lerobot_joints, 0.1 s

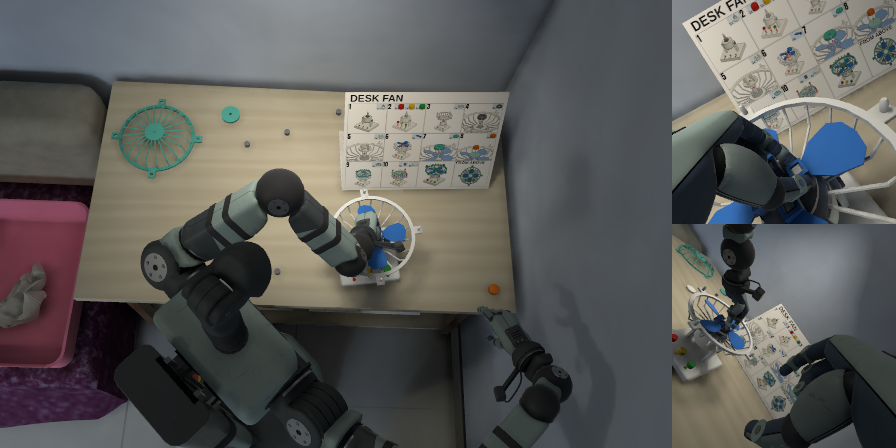R joints 151 74 40 90 47 -59 -115, 461 -332 310, 13 37 -92, 33 86 39, 35, tips 12 7 104, 13 72 105, 6 37 62, -9 34 55. L joints 133 -15 50 105 62 -2 82, 497 -6 160, 28 -27 -92, -61 -79 5, 6, tips 14 -25 105, 13 -50 105, 6 -38 52, -8 -36 47. Torso joints 700. Base. Camera -7 -260 1580, 29 23 -93, 71 -70 5
{"right_j1.pos": 151.4, "right_j2.pos": 73.6, "right_j3.pos": 40.3, "right_j4.pos": 89.7, "right_j5.pos": 47.0, "right_j6.pos": -59.4, "right_j7.pos": -114.7, "right_grip.pos": 43, "right_thumb_x.pos": 12.4, "right_thumb_y.pos": 6.8, "right_thumb_z.pos": 104.1, "right_index_x.pos": 12.7, "right_index_y.pos": 71.9, "right_index_z.pos": 105.4, "right_middle_x.pos": 5.6, "right_middle_y.pos": 36.6, "right_middle_z.pos": 61.9, "right_ring_x.pos": -8.5, "right_ring_y.pos": 33.8, "right_ring_z.pos": 55.4, "left_j1.pos": 133.0, "left_j2.pos": -15.1, "left_j3.pos": 50.1, "left_j4.pos": 104.7, "left_j5.pos": 62.1, "left_j6.pos": -1.7, "left_j7.pos": 82.0, "left_grip.pos": 8, "left_thumb_x.pos": 14.2, "left_thumb_y.pos": -25.4, "left_thumb_z.pos": 104.8, "left_index_x.pos": 13.1, "left_index_y.pos": -50.3, "left_index_z.pos": 105.3, "left_middle_x.pos": 5.8, "left_middle_y.pos": -37.9, "left_middle_z.pos": 52.5, "left_ring_x.pos": -8.3, "left_ring_y.pos": -35.8, "left_ring_z.pos": 46.5, "t1.pos": 700.3, "forward.pos": 0.0, "left.pos": 0.0, "turn_left.pos": 0.0}

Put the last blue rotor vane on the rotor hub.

{"right_j1.pos": 151.5, "right_j2.pos": 73.6, "right_j3.pos": 40.3, "right_j4.pos": 89.7, "right_j5.pos": 47.0, "right_j6.pos": -59.4, "right_j7.pos": -114.7, "right_grip.pos": 43, "right_thumb_x.pos": 12.5, "right_thumb_y.pos": 6.7, "right_thumb_z.pos": 104.1, "right_index_x.pos": 12.7, "right_index_y.pos": 71.9, "right_index_z.pos": 105.4, "right_middle_x.pos": 5.7, "right_middle_y.pos": 36.6, "right_middle_z.pos": 62.0, "right_ring_x.pos": -8.6, "right_ring_y.pos": 34.0, "right_ring_z.pos": 54.9, "left_j1.pos": 133.0, "left_j2.pos": -15.2, "left_j3.pos": 50.1, "left_j4.pos": 104.6, "left_j5.pos": 62.1, "left_j6.pos": -1.7, "left_j7.pos": 82.0, "left_grip.pos": 9, "left_thumb_x.pos": 14.3, "left_thumb_y.pos": -24.5, "left_thumb_z.pos": 104.7, "left_index_x.pos": 13.2, "left_index_y.pos": -51.4, "left_index_z.pos": 105.3, "left_middle_x.pos": 5.8, "left_middle_y.pos": -37.9, "left_middle_z.pos": 52.4, "left_ring_x.pos": -8.3, "left_ring_y.pos": -35.8, "left_ring_z.pos": 46.4, "t1.pos": 700.2, "forward.pos": 0.0, "left.pos": 0.1, "turn_left.pos": 0.0}
